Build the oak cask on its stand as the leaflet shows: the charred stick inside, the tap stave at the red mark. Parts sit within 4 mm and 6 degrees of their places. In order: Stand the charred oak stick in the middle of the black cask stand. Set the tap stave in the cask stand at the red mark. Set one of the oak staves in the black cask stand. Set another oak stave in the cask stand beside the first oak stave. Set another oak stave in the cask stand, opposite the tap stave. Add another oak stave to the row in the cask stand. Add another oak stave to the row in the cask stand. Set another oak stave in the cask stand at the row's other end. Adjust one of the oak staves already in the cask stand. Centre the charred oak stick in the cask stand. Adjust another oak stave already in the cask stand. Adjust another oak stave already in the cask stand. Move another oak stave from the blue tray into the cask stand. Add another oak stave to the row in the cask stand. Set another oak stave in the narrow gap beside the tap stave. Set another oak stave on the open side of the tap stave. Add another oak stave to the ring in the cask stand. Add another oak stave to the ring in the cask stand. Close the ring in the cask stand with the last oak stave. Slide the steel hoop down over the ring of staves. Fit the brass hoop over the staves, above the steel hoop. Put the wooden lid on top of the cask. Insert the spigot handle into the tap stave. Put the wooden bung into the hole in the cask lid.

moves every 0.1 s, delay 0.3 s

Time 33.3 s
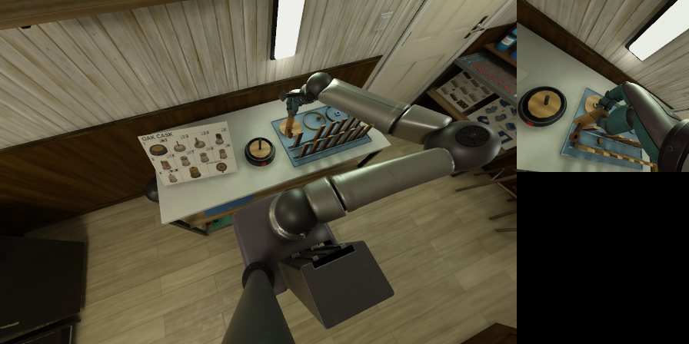C564 R540640391501600497478503598007t515535624i524558625m506557625r490543556l478542551e603570298

R492500496
R483500492500499499500
R469500486
R459500481501498499500
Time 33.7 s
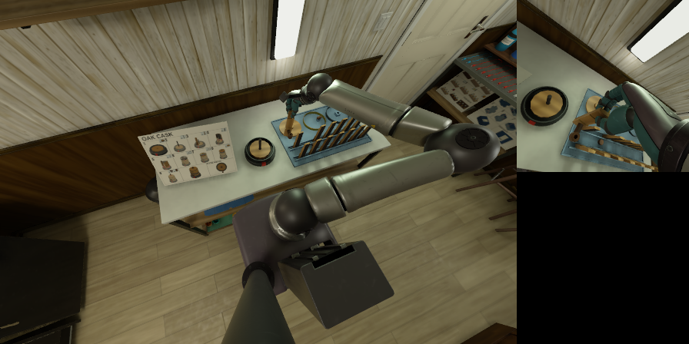C564 R539640390500600497477503597007t515535624i524558625m506557625r490543556l478542551e603570298

R449500476e484484518
R444502474501498500500e481484523
R446510475501498500500e479488529
R453521478e480494533
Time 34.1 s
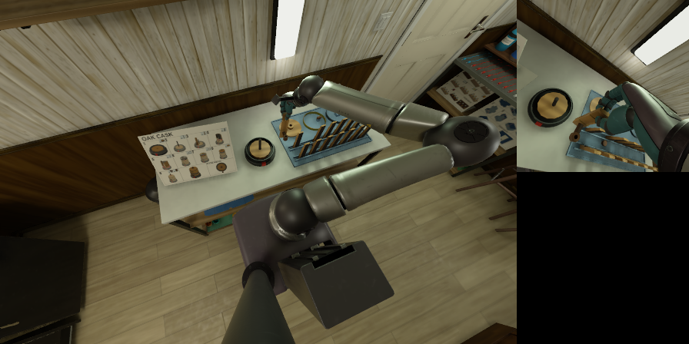C564 R531640387501600497475503597007t515535624i524558625m506557625r490543556l478542551e600567300

R469539485e486508536
R484552492500499500500e494523536
R495560496e501535534
R499559498t500508498m500494497e504541531
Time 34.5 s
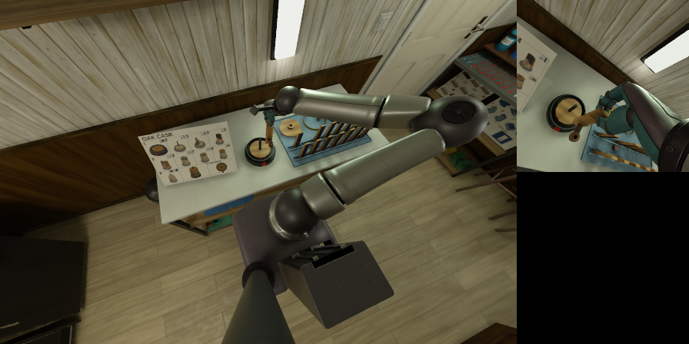C564 R514644379501600498473502596007t515535624i524558625m506557625r490543556l478542551e594563309

R500552498e503541526
R500544499e502538521
R500533499
R500523499
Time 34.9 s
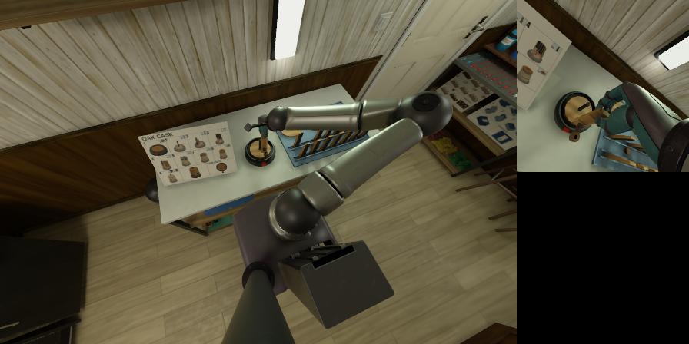C564 R510662377501600498473502596007t515535624i524558625m506557625r490543556l478542551e593572321

R500512499
hold
hold
hold
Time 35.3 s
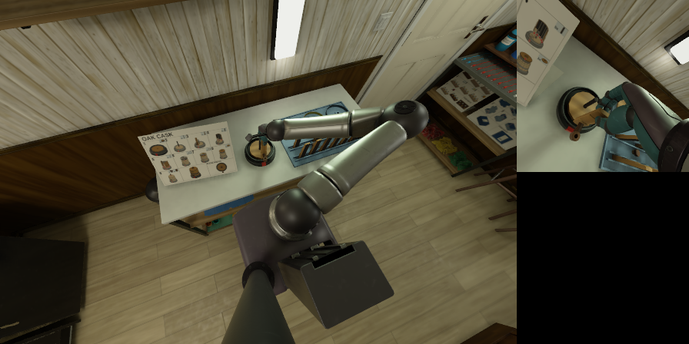C564 R510675377501600498473502596007t515535624i524558625m507557625r490543556l478542551e594583327

hold
hold
hold
R499501499
R499502500499500500500
